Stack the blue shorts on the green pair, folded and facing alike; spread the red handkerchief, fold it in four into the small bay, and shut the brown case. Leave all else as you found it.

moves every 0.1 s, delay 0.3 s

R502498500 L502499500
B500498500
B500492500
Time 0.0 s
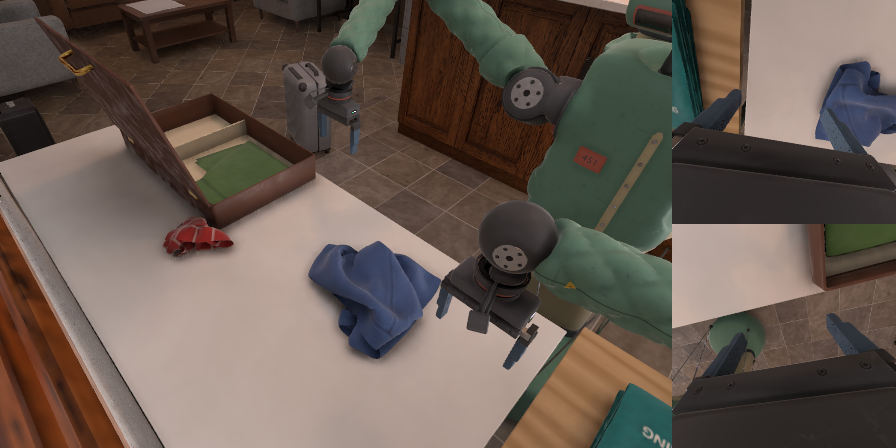C542 R502647498500600500431500573110e562554603 L555638339500600500431500573110e669600287

B500483500
B500474501
B500467501
R500499501 L500498501 B500459500
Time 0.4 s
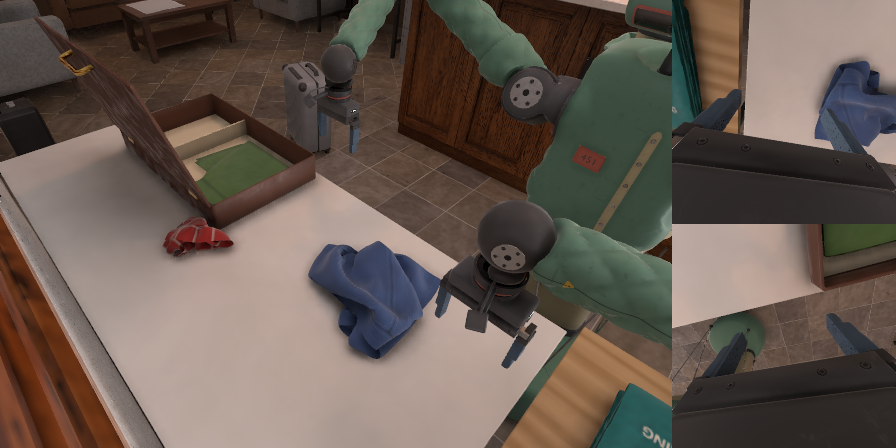C542 R501646500500600500431500573110e560554606 L553638341500600501431500573110e667600290

B500455500
B500449501
R502498500 B500446501
B500444500
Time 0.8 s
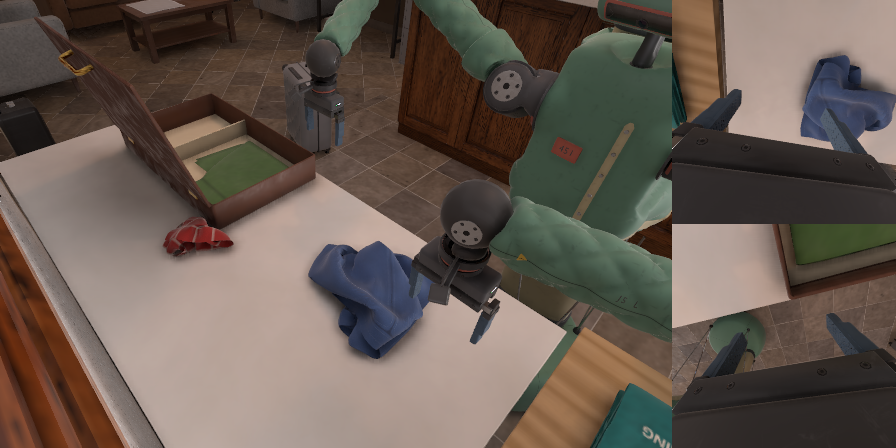C542 R489647511500600500431500573110e549554617 L542638353500600500431500573110e656600301

B500444500
B500446500
B500450500
B500454500
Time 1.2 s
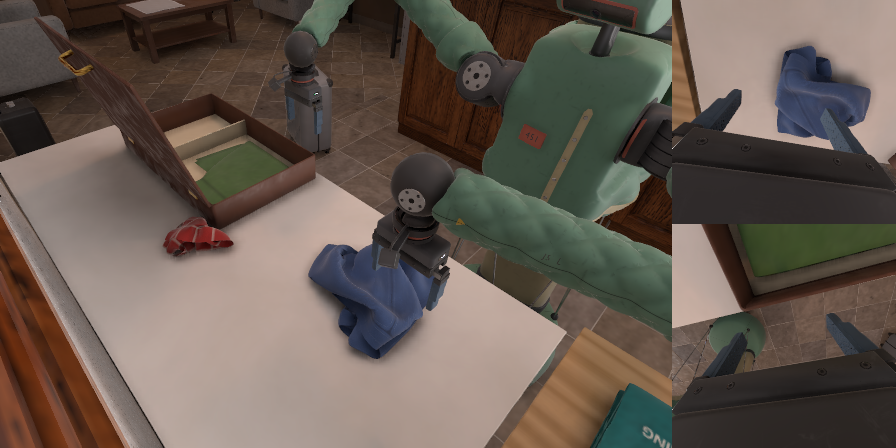C542 R473647527500600500431500572110e533554633 L527638369500600500431500572110e641600317

B500459501
B500467501
B500474500
B500483500
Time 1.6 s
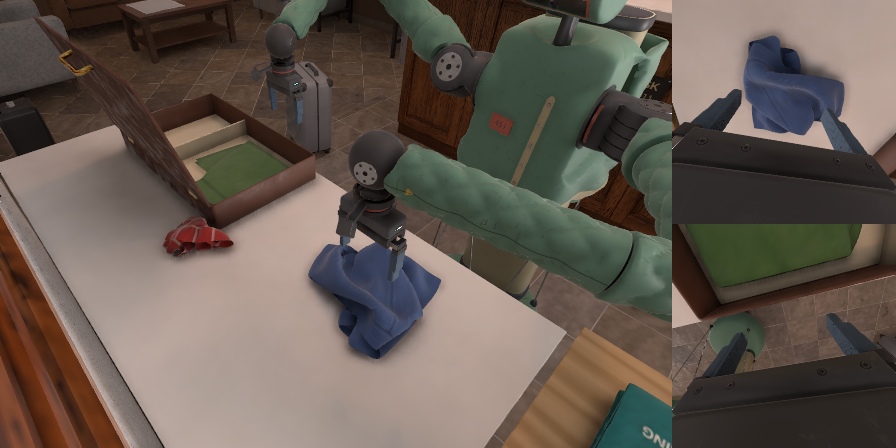C542 R460647541500600500431500572110e519554647 L514638383501600500431500572110e628600331

B500492500
hold
hold
hold
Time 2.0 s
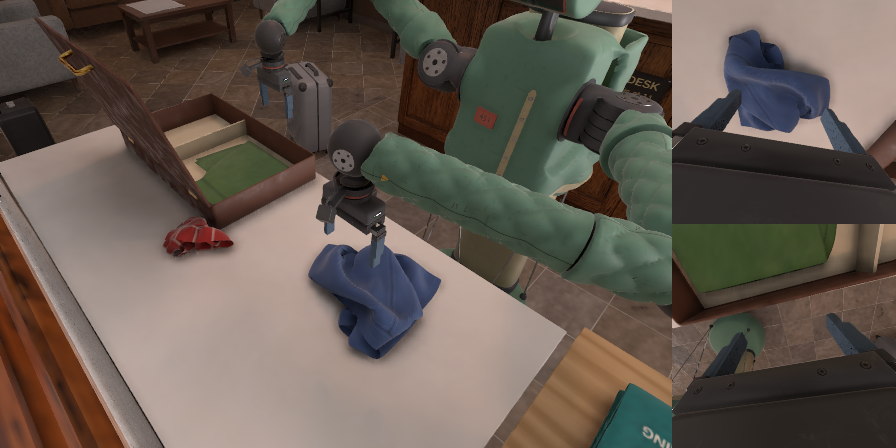C542 R455647547500600500431500572110e514554652 L508638388501600500431500572110e623600337

hold
hold
hold
hold
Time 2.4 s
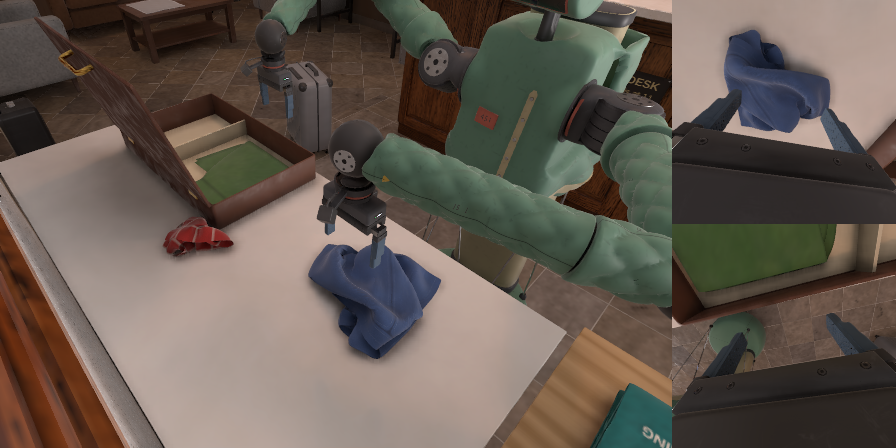C542 R455647546500600500431500572110e514554652 L508638388500600500431500572110e622600337

R502499499
R502500499499499500500e491513501 L502499499
R501501498498499499500e490517503
R500501498498499499500e490519503
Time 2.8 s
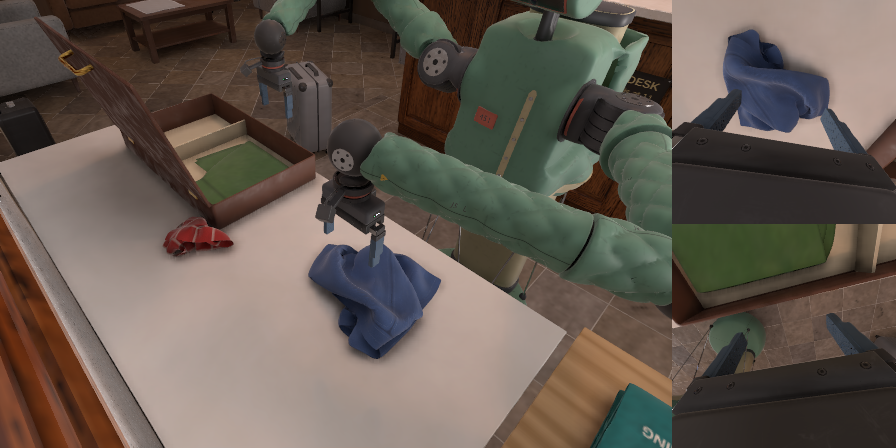C542 R455647546500600500431500572110e514554652 L508638388500600500431500572110e623600337

R500502498498499499500e489520502
R501502497498498499500e488523503
R501503496497498498500e487525503
R501503494497497498500e486528503
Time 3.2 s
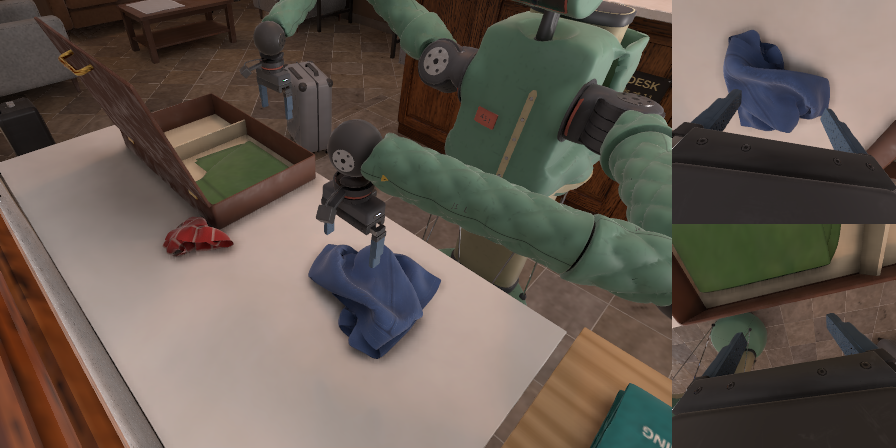C542 R454649545502600497429504571110e512560655 L508638388501600500431500572110e623600337

R501504493497497498500e485531502
R501504491497496498500e484532501
R501505489496496498500e483534500
R501505488496495498500e482535499
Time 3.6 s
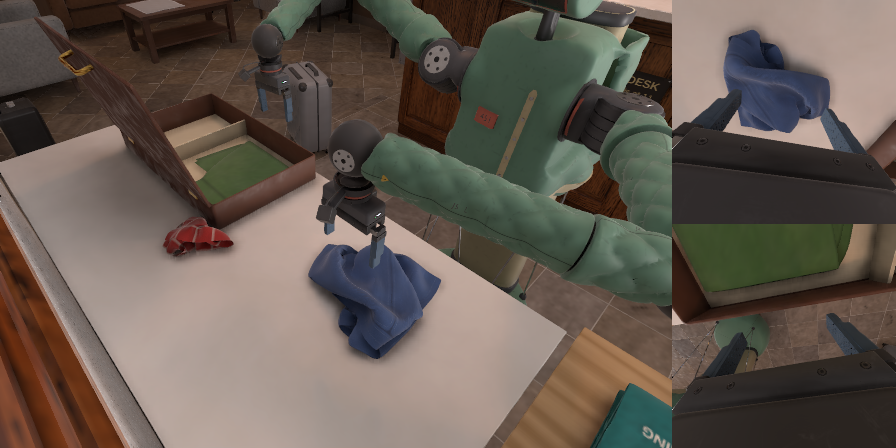C542 R454650543505600493427508568110e510569657 L508638388500600500431500572110e623600337

R501505486496495498500e480537497
R501505484496494498500e479538495
R501504482496493498500e478539493
R501503479496493498500e476540490
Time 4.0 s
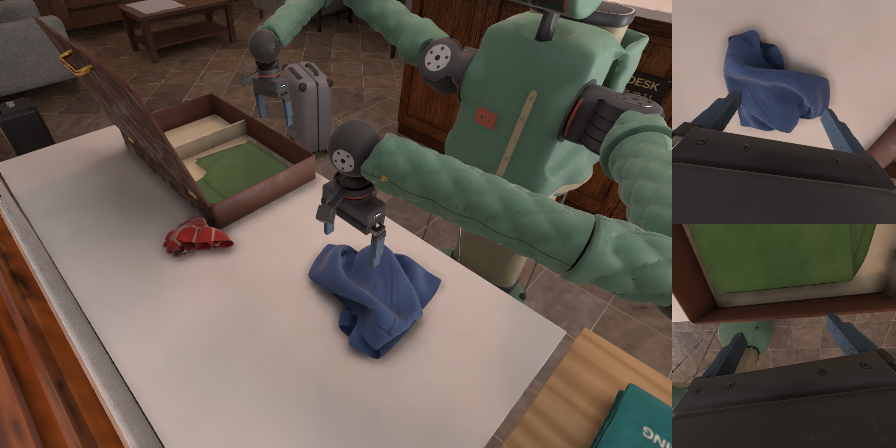C542 R454653538509599488423514562110e505581657 L508638388500600500431500572110e623600337

R502502477497493498500e475538488
R503502475497492499500e474536484
R503500473496491499500e474535482
R503499470496490499500e472533478
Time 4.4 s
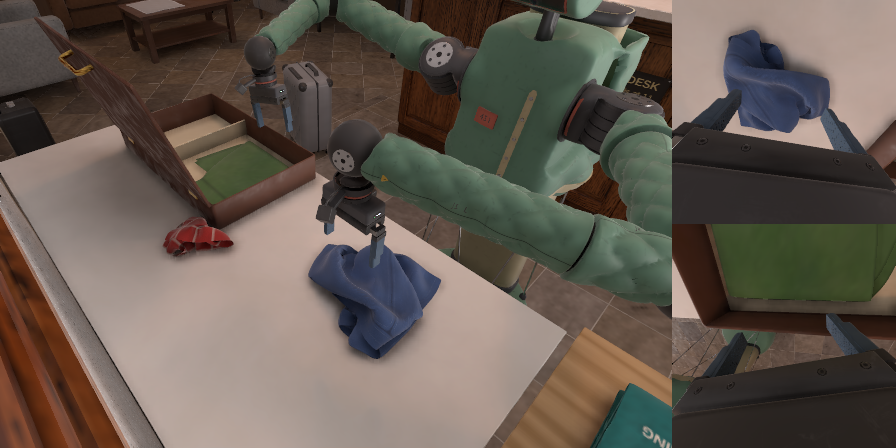C542 R454655530514598484418520553110e497595655 L508638388500600500431500572110e623600337

R503497470497490499500e472530475
R504496468497489499500e471529472
R505494467497489500500e471528470
R506492466498489501500e470523468
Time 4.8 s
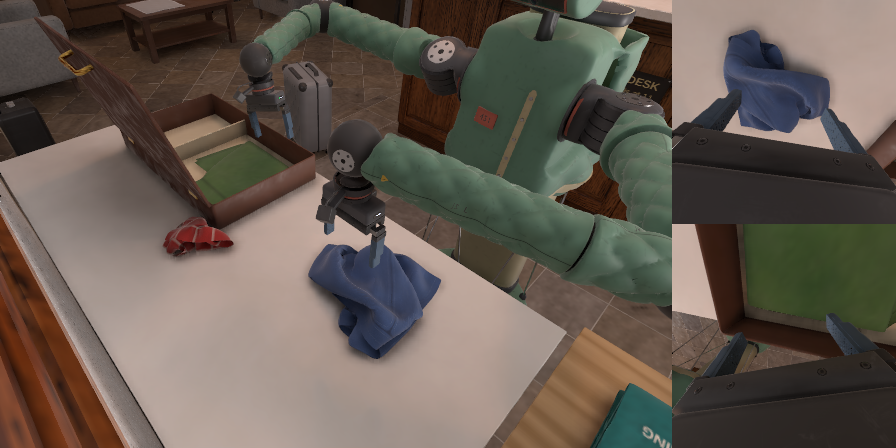C542 R455656518518597481412524541110e488606647 L508638388500600500431500572110e623600337

R507490465498488501500e470519465
R507488464498488502500e471515463
R507487464499488502500e471512460
R508486466500488502500e473507461
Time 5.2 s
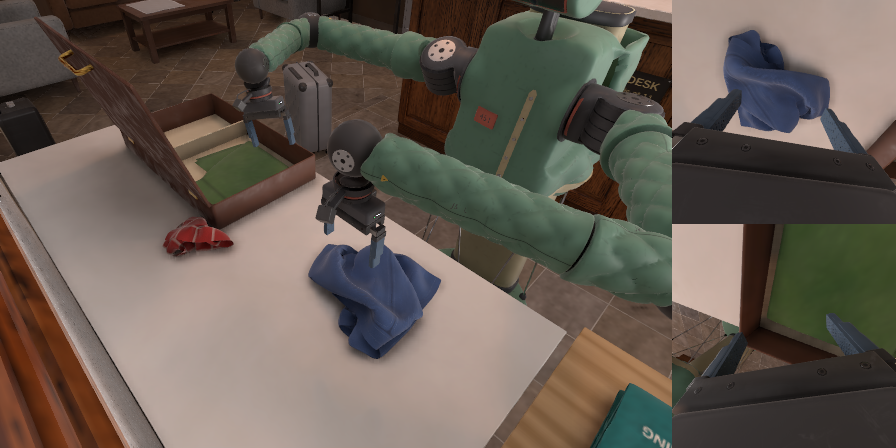C542 R457653504521596481406525525110e477615636 L508638388500600500431500572110e623599337

R509484465500488503500e474504460
R510482466500488503500e475502458
R510482468500488503500e478499461
R510481469500488504500e479496459
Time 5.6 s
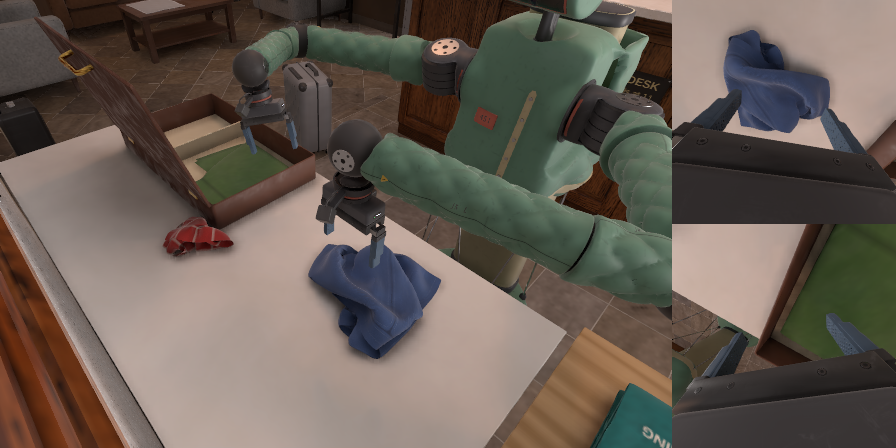C542 R460647487520597485402521506110e467618620 L508638388500600500431500572110e623600337

R511480470501489505500e481491460
R511481472501490505500e483491461
R511480474501490504500e485489463
R511482477502491504500e487489464 Le496504501
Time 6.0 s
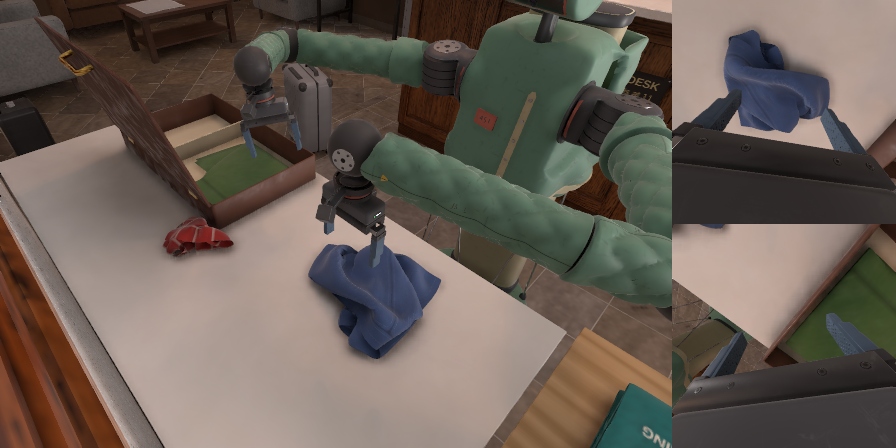C542 R464641476518598489402517491110e459615605 L508638388501600500431500572110e623600337

R511481478502491505500e488487465 Le495503502
R511480478502491505500e489485466
R510482481502493505500e492487470 Le495505501
R510482482502493505500e493484472
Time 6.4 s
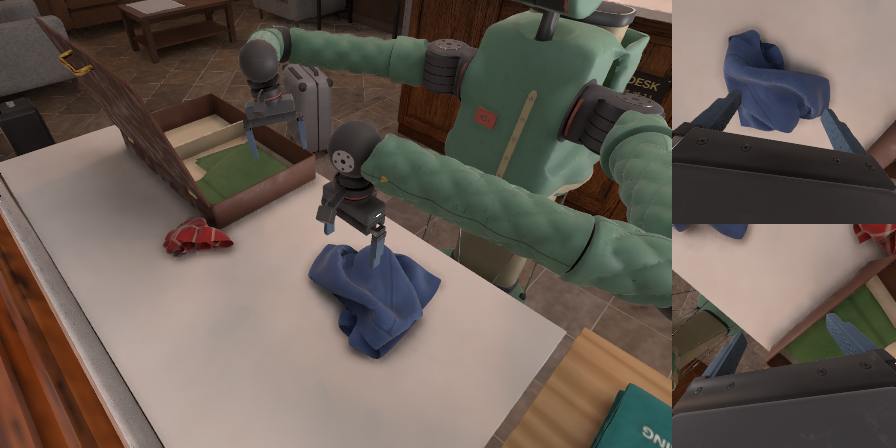C542 R468634466513599493403511478110e454609592 L508638388500600500431500572110e623599337

R509486485502494504500e495487474
R508483486501495504500e495489477 L501496500
R508486489501495504500e496490479
R508489491502495503500e497489480
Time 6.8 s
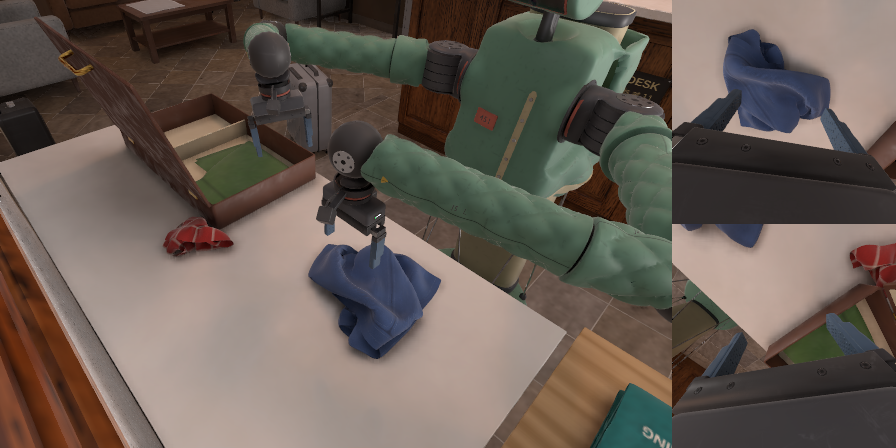C542 R471627458507600497405505468110e451602581 L508638388500600500431500572110e623600337

R506491492502497503500e498491482
R505490493501498502500e498494485
R505492495500498502500e498497489
R504494497500498501500e499497490
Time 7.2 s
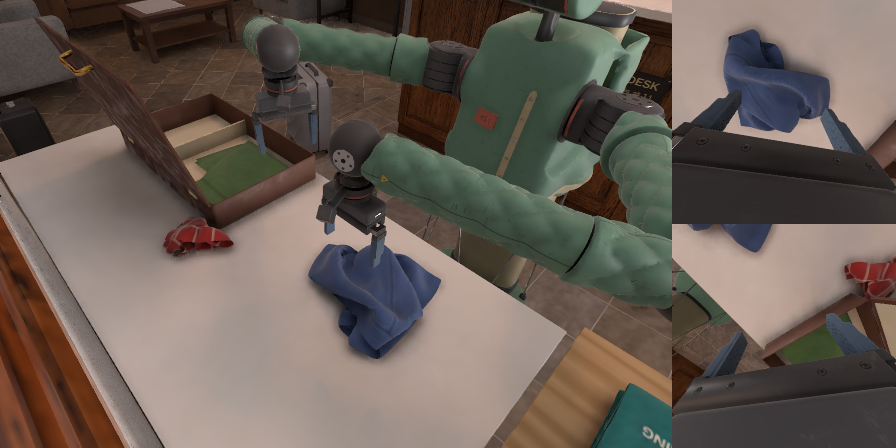C542 R474623454502600499407502462110e451597575 L508638388500600500431500572110e623600337

hold
R502498499
R501498499500500501500
hold
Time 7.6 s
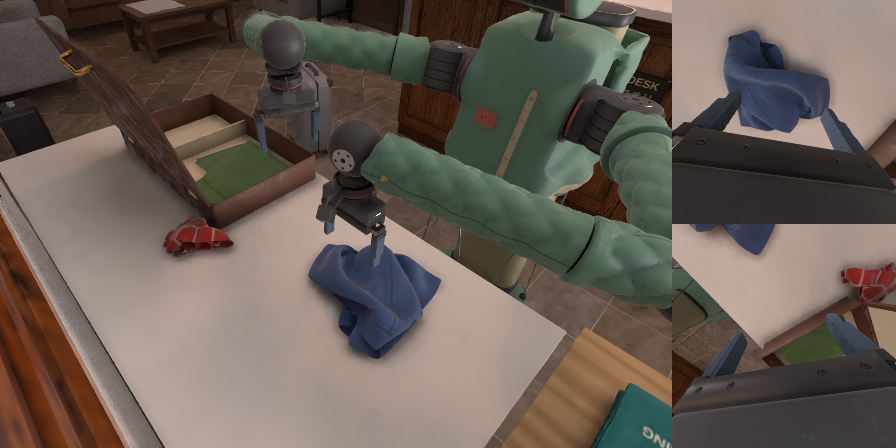C542 R475621453501600500408501460110e450595573 L508638388500600500431500572110e623600337

R502498500
hold
hold
R502498501
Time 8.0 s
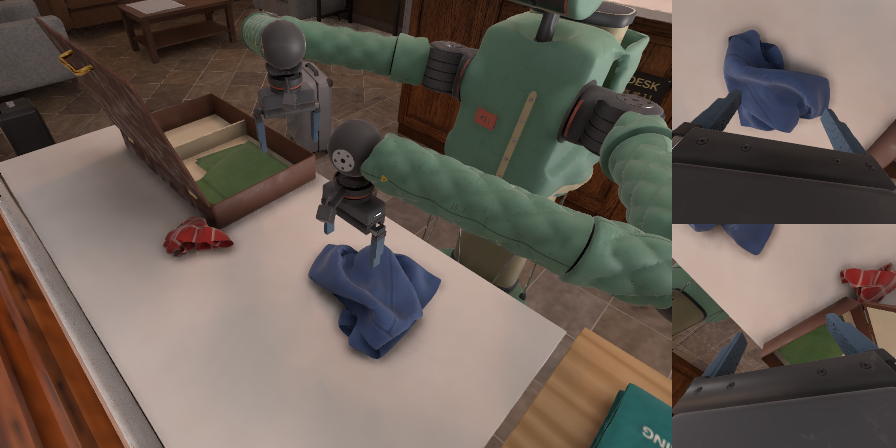C542 R475621452500600500408500460110e450595572 L508638388500600500431500572110e623600337

R503497501
hold
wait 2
R501504491500495498500 L503501494500508501497
R500509483500491496496 L505503487501516502494
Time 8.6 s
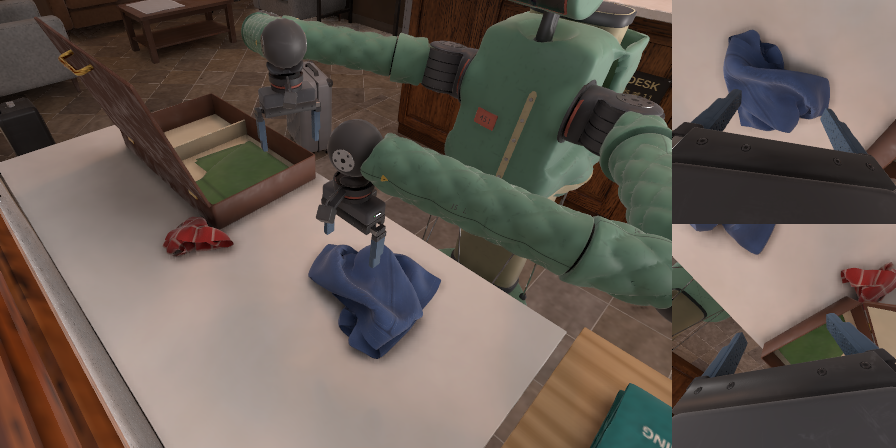C542 R475620453500600500408500460110e450595572 L508638388500600500431500572110e623600337

R500513478500489496500 L506505483501519502500
R499512479499489496497 L505505483501519501497
R499512480499489496500 L505505485501519501500
R499511481499489496500 L505504486501519502497e508507497
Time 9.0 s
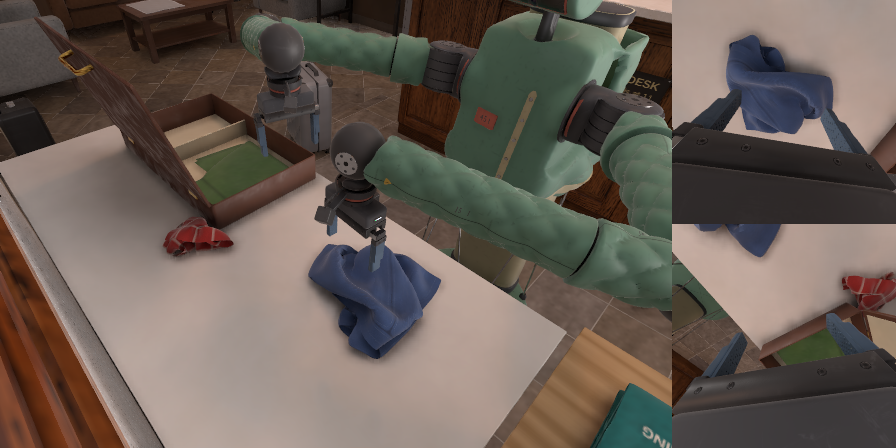C542 R475623448503600500412503453106e449597567 L509639385499600501442499581104e626602335

R500512480498489496500 L506504486500519502500
R500512479498489496496 L506504484500519502497
R499512479498489497500 L505505484501519502500
R499512479498489497497 L505505484501519502497
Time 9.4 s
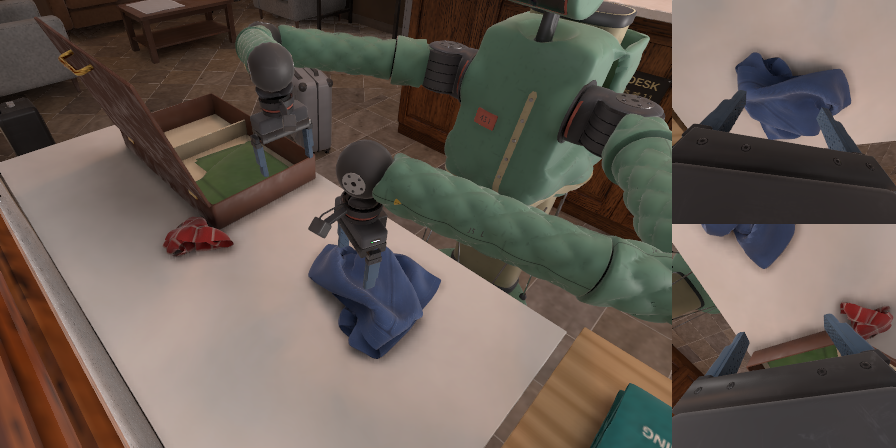C542 R474629440510600500421508439104e448601561 L511642378497600503466496594098e631604334

R500512480498489496500 L505505485500519502500
R500512481498489496500 L505504485500518502500
R499512480498489496500e500508476 L505504485500518502500
R499511480498489496496e500508478 L506504485500518502495e507508498
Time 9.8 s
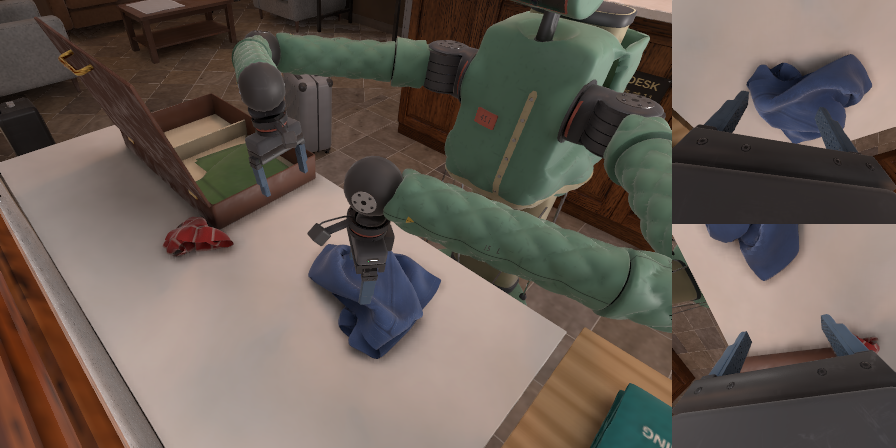C542 R473635430516599500434510426097e448605553 L513645371496600505497495600092e635608332

R500511480497489496500 L506505485500519503500e508506498
R500511479497489497500 L505503485500519503497e508505498
R499514480497490497500 L506507486500519502500e504509499
R499512479497490496496 L505504485500518502497
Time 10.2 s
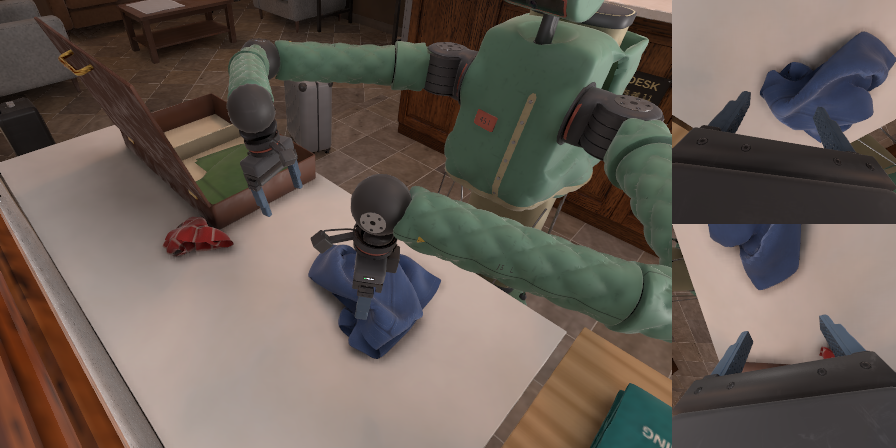C542 R472640422521598500446512417093e448608546 L514646365494600506520495598087e640609331

R498512480497490496500 L504504485500518503500
R499512480496489496500 L504504485500518503497
R499511481496489496500 L505504485499519503500
R499512480496489496495 L506504485499519503497
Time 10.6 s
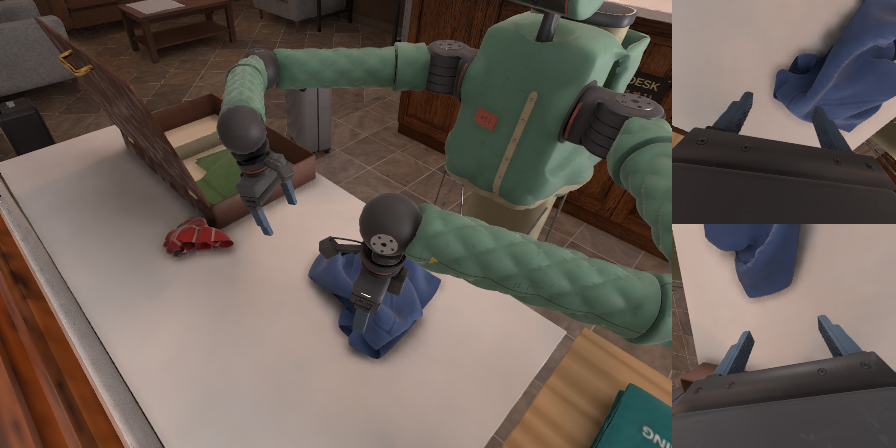C542 R472646414527596500460511409089e448612538 L516649359493599508546496589081e644612331

R499511480496490497500 L505505485499519503500
R499511480496490497500 L505504485499518503497
R499512481496490496500 L505504486499518503500e502506500
R499512481495490496496 L505504486499518504500e502506500
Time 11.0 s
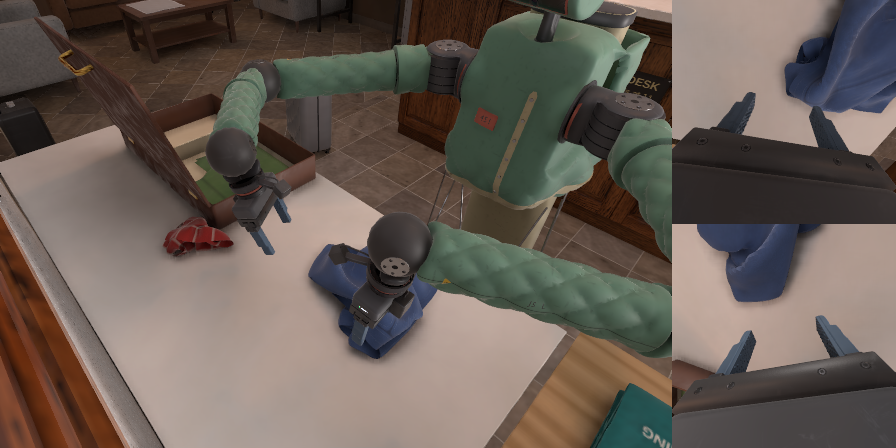C542 R471651405533594499475508403084e450617530 L518652352491599510568499573075e648615330

R499512481495490496500 L504505486499519504500e501507500
R499512482496491497500 L504505487499518503500e501507500
R499506488497494498500 L502501491499511502500
L501498497500504501497
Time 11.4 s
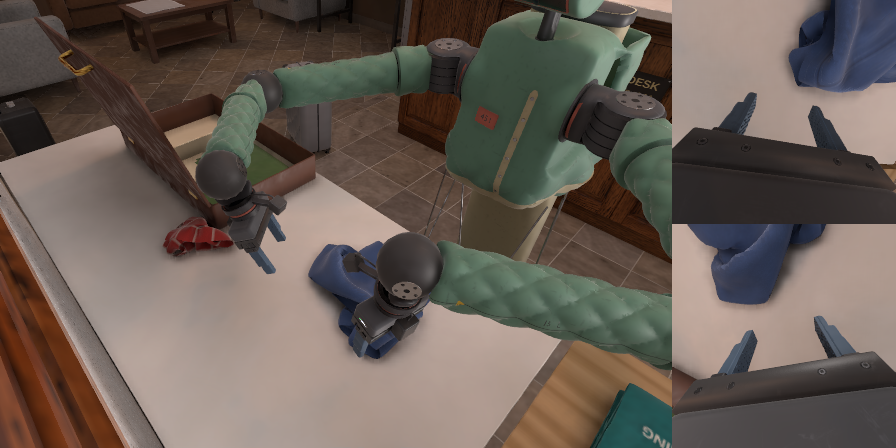C542 R470657397538592499490503401080e451622522 L520654346489599511585504552072e652616330

L501498502
hold
hold
hold
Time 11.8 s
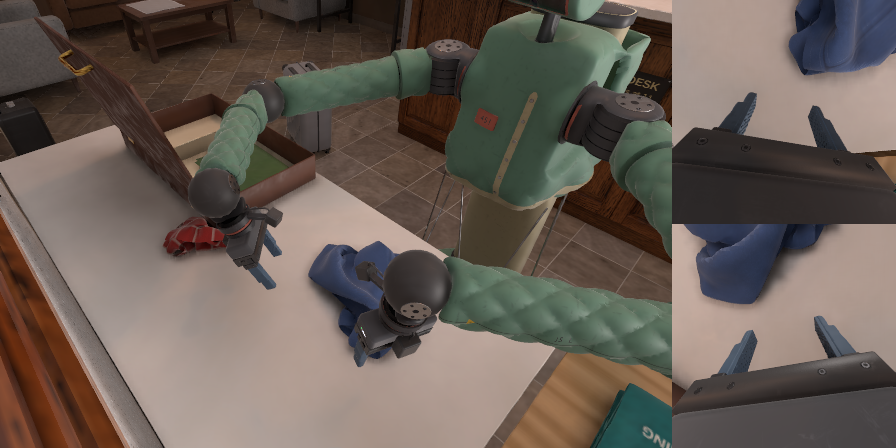C542 R470660392541591499497500400080e452624519 L520655342488598513592506540072e653617329

hold
hold
hold
hold
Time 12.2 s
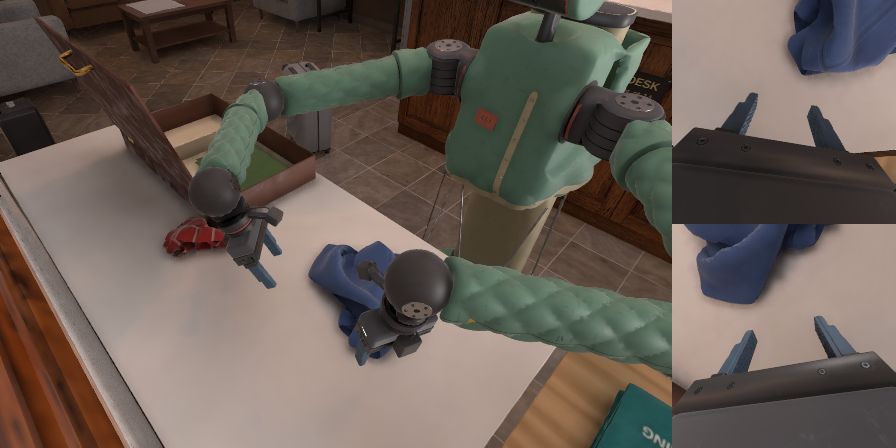C542 R470660392541591499497500400080e452624519 L521655343488598513592506540069e653617329

hold
R499499502 L500497502
L500497503
L500497503
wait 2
L501499503499499499500
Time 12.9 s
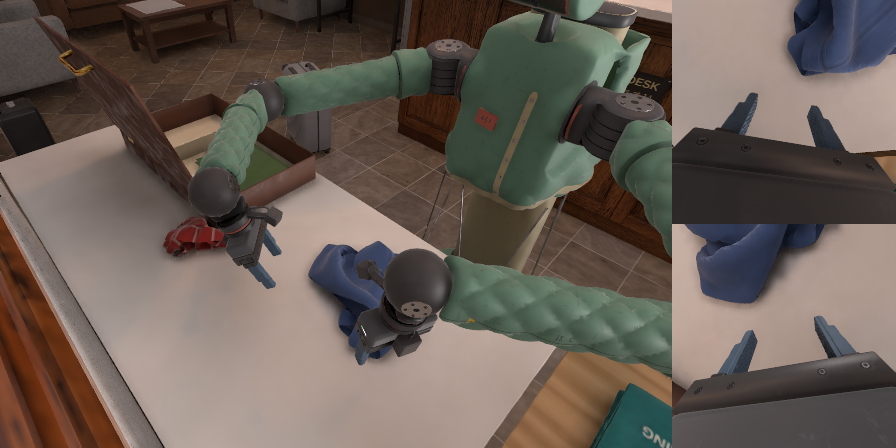C542 R469660393541591499497500400080e452624519 L520655343488598513592506540069e653617329

L504501514498493497500
L507503526496487494503
L508506533495485493500
L507507534494485493500
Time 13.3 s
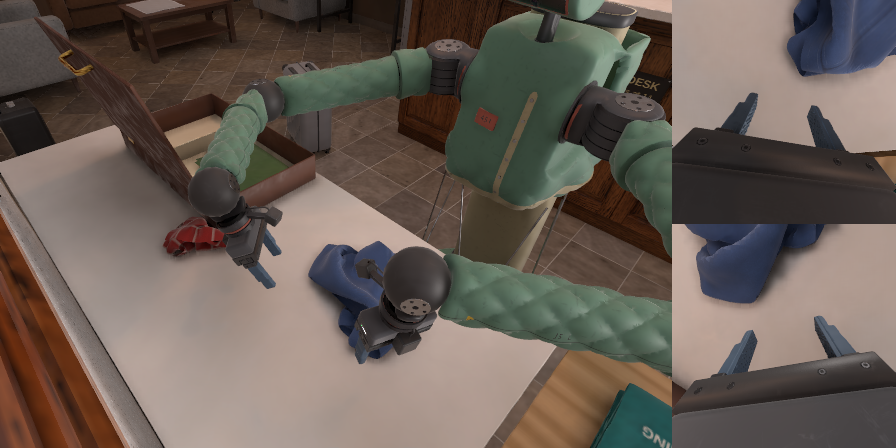C542 R469660392541591499497500400080e452624519 L521655345489599511590505543069e652616329

L506508529495487494500
L505510524496489495500
L504512515498492497500
L502515509499495499500e491507502
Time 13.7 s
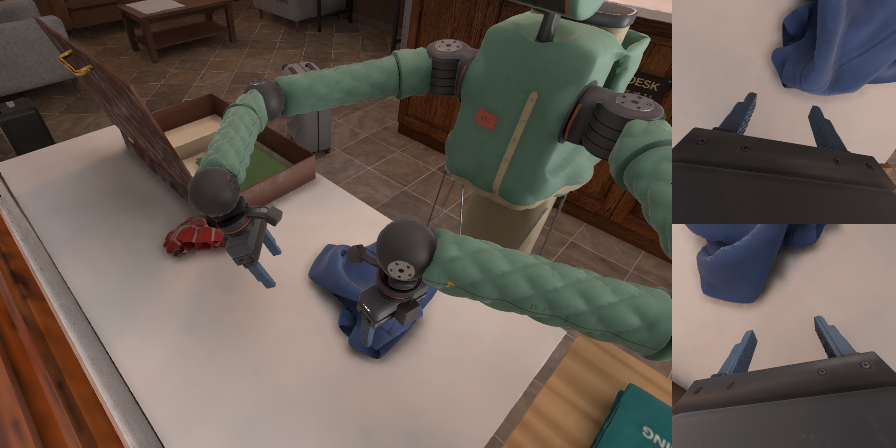C542 R469660393541591499497500400080e452624519 L524659358497600502579501561072e648616330

L501521506500497500500e495509501
Re502502493 L501525504500498500500
L501526502
L500520501500499500497
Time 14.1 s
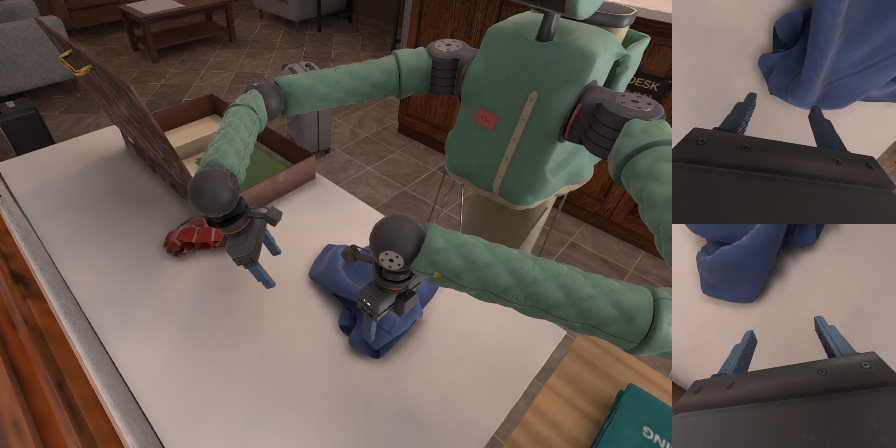C542 R469659392541591499497500400080e452623519 L525666362500600500574500568072e647617330

L501515502
L500507501
hold
hold
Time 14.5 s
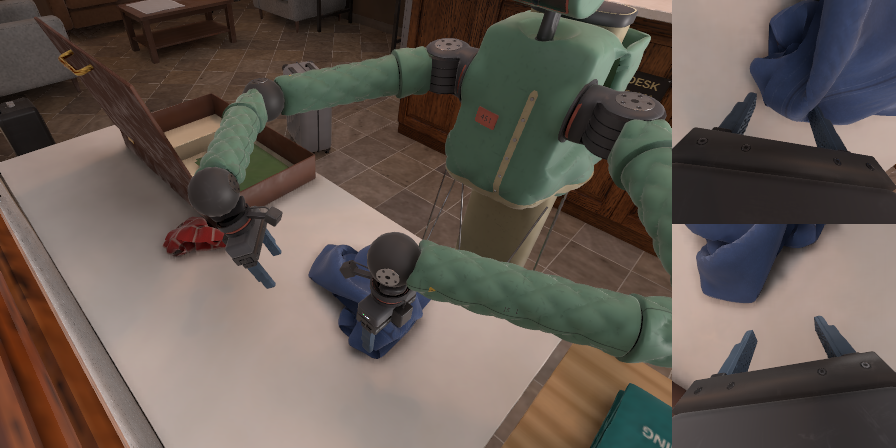C542 R469660393541591499497500400080e452623519 L525675363500600500572500569069e647621330

L501498501500500500492
hold
L501498501500500500490
L500498501500500500490
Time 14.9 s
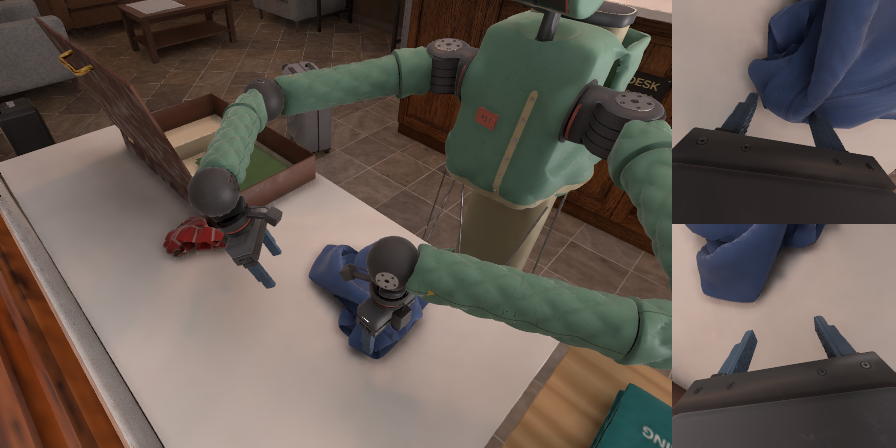C542 R469660393541591499497500400080e452623519 L525676363500600500572500569061e647621330

L500499501500500500495
hold
L501499500499500500490
L501498500499500500490
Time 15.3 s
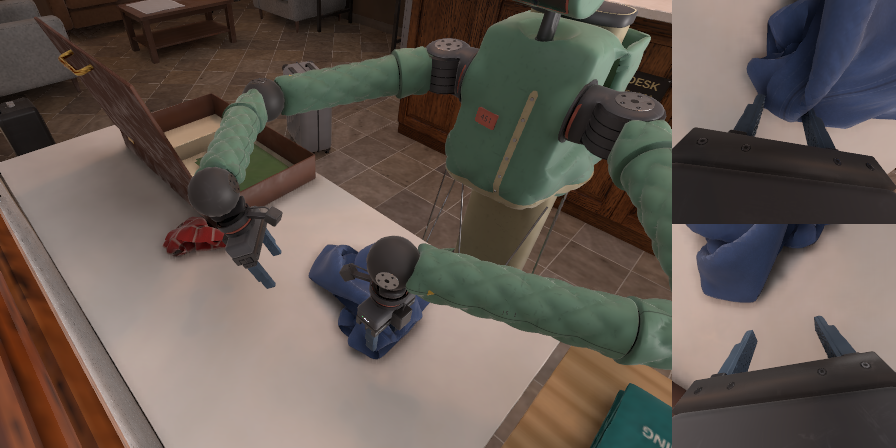C542 R469660393541591499497500400080e452623519 L524676363500600500572499569047e647621330

L501498501500500500493
hold
hold
L500499500500500501490
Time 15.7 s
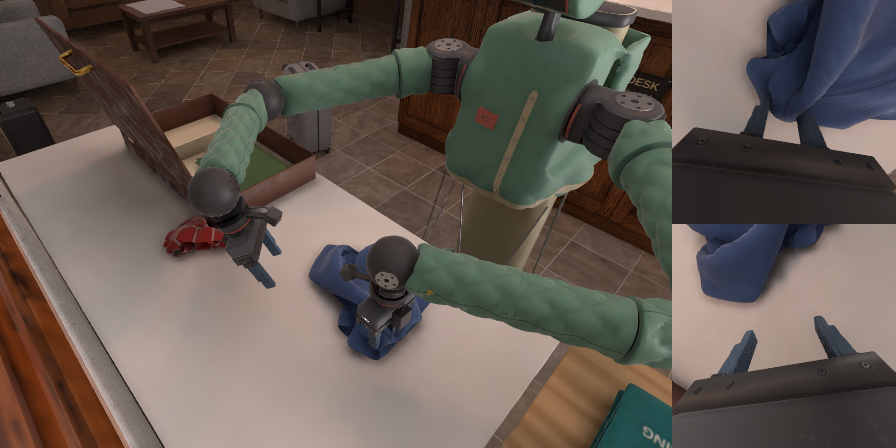C542 R469660393541591499497500400080e452623519 L525676363501600500572500569030e647621330

L500499501500500501490
L500498501500500500494
hold
hold
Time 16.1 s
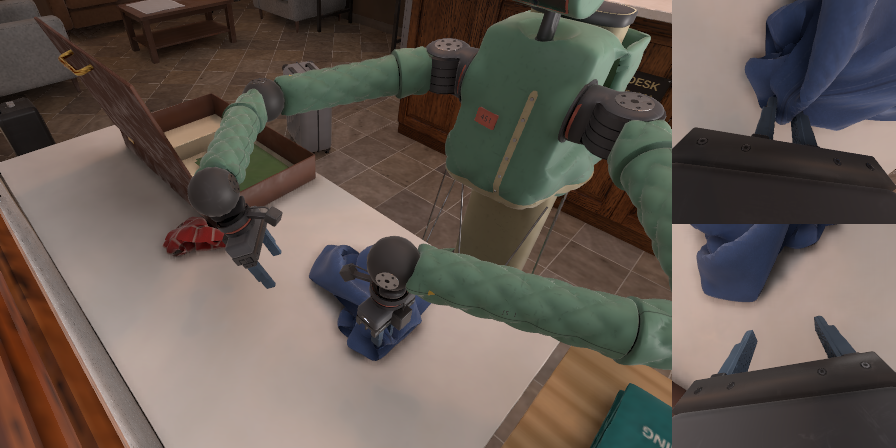C542 R469660393541591499497500400080e452623519 L525676363500600500572500569020e647621330

hold
L501499500499500500493
hold
L501499501500500500497
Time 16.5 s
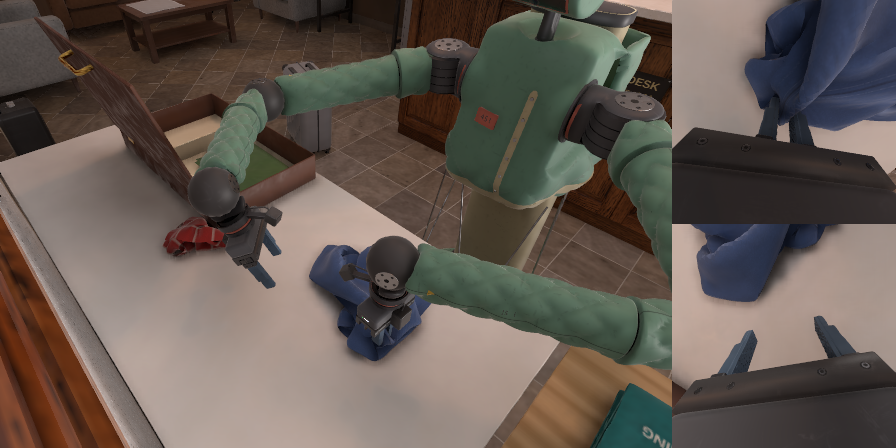C542 R469660393541591499497500400080e452623519 L524676363500600500572500569009e647621330

hold
hold
hold
hold
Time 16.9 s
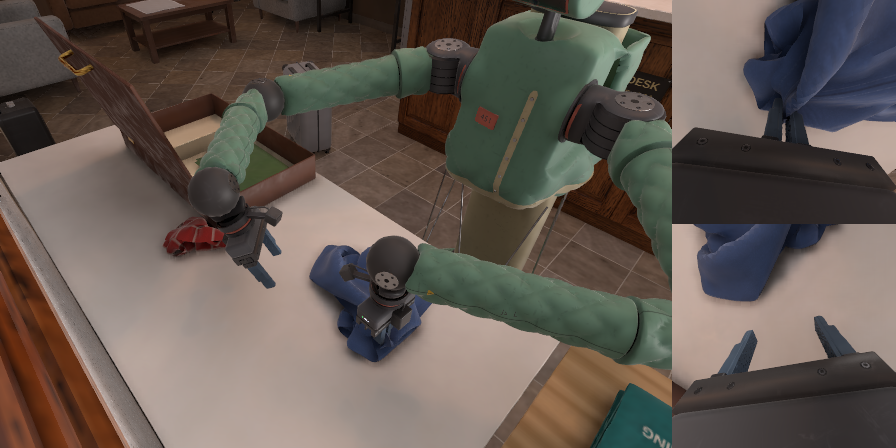C542 R469660393541591499497500400080e452623519 L525676363500600500572500569006e647621330

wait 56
L501499500
hold
hold
hold
R500497501 L500497501
R500492501e502496493 L500492501e495500501
R501485501e502489493 L501485500e495493501
R501478501e502482493 L501478500e496484501
R501474501e502480492 L501474501e495479501
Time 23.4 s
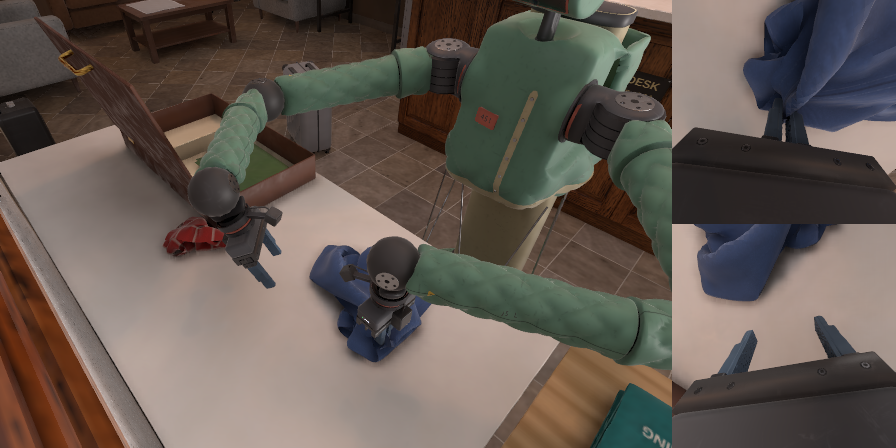C542 R469659393541591499497500400080e452622519 L525676363500600500572499569006e647621330

R501470501e502478491 L500470501e495478501
R501470501e502478491 L500470501e495478501
R501472501e502478492 L500472501e495478501
R501476501e502480492 L501476501e495480501
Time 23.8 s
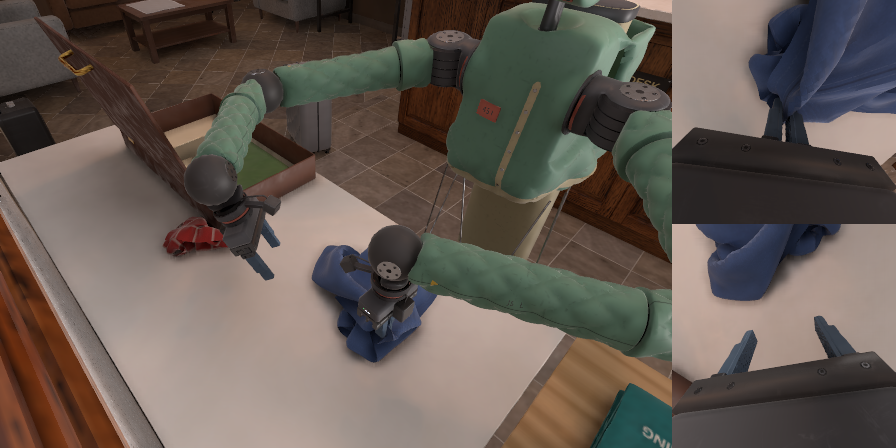C542 R469650393541591499497500400080e452613519 L525667363500600500572500569006e647612330

R500477501e502481492 L501476501e495481501
R500477501e502482492 L501477501e495482501
R501478501e502483492 L500477501e495483501
R501478501e502483491 L500478501e495484501
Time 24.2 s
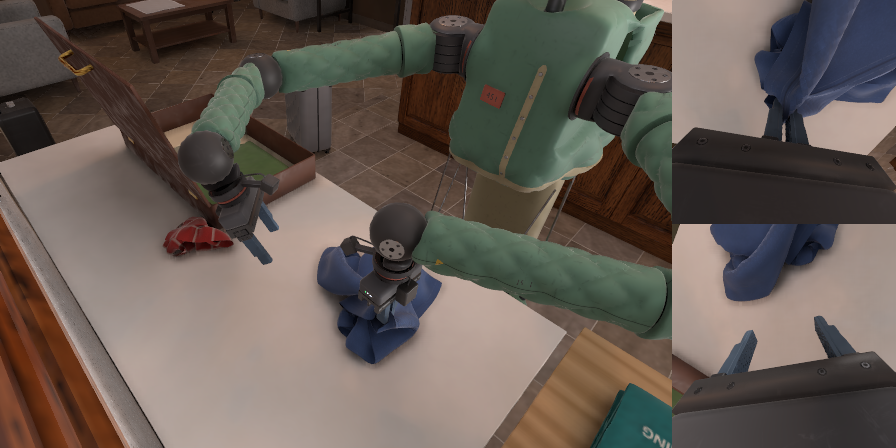C542 R469640393541591499497500400080e452603520 L525656363500600500572500569006e647602330

R501480501e502484491 L501480501e495485501
R501480500e502485491 L501481500e495484502
R501480501e503484491 L501479501e495484501
R501480501e502482492 L500479501e495483501
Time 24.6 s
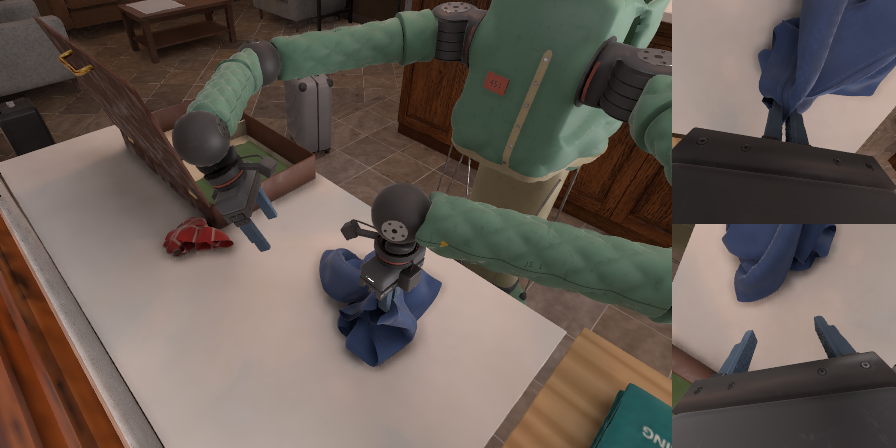C542 R469631393541591499497500400080e452594520 L525647363500600500572500569006e647593330

R500483501e502484492 L500483501e495485501
R501491501e503493492 L501491501e495492501
hold
hold
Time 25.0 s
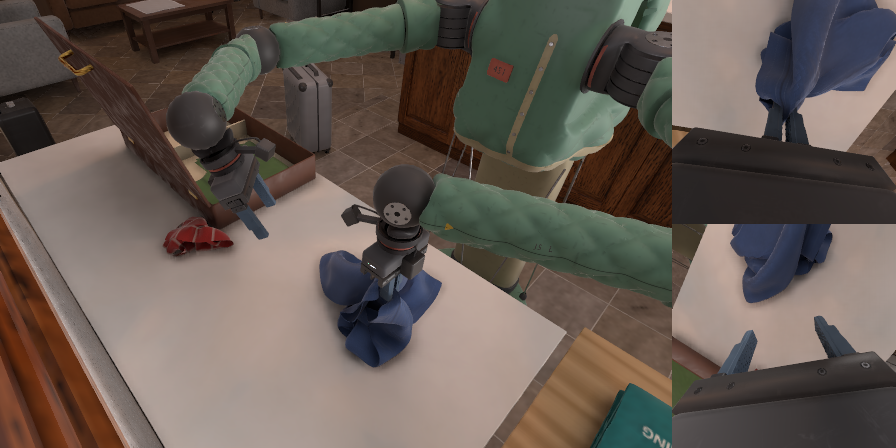C542 R469623393541591499497500400080e452587520 L525639363500600500572500569006e647585330

hold
hold
hold
hold
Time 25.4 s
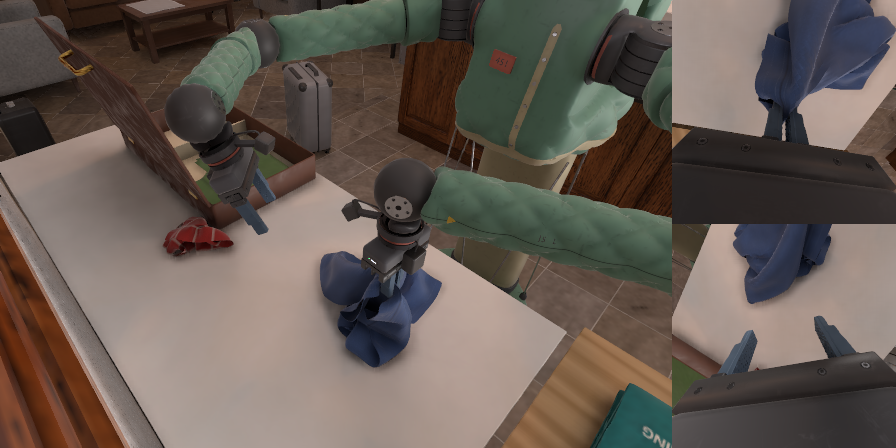C542 R469622392541591499497500400080e452586520 L525639362500600500572500569006e647584330

hold
R500498503 L500495502
R499496511499504500500 L499484506
R499494521498508499500 L497471510500500501500
R498493527497510499500 L497464513
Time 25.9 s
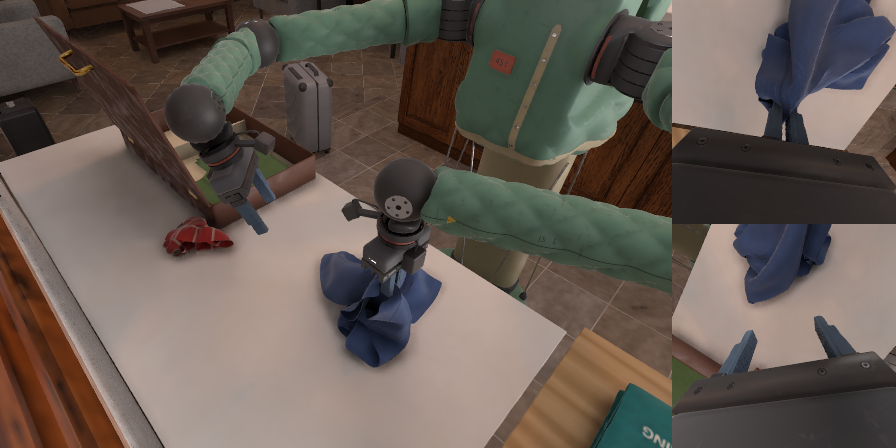C542 R469622393541591499497500400080e452586520 L525638363500600500572500569006e647584330

R497494527497510498500 L497464514
R497494525497510498500 L497466513
R497495525498510498500e498506513 L497466512e485485502
R498494525498510497500e498502529 L498466512
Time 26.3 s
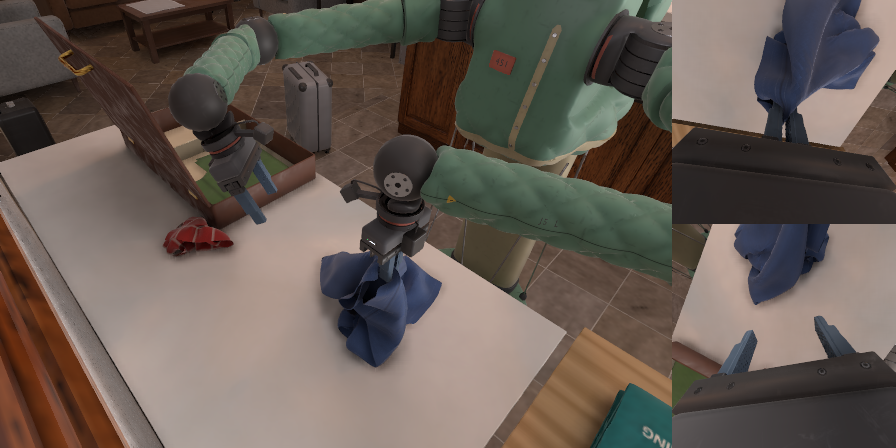C542 R468621401541591492486497401080e450587533 L524628366500600500572500569006e645580331

R498495526497510497500 L498464511
R498494526497510497500 L499466512
R498493525497510497500 L498464512
R498494525497510497500 L498466512
